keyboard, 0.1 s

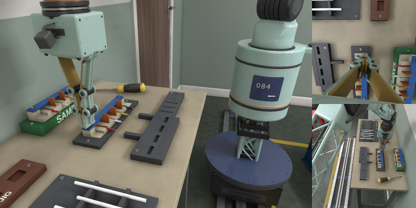R -175 277 469, 0 100 -1, -90 0 43, 0. Base. Camera 336, -1 46 89, 100 2 0

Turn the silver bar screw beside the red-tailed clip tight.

> a1 r6 s1
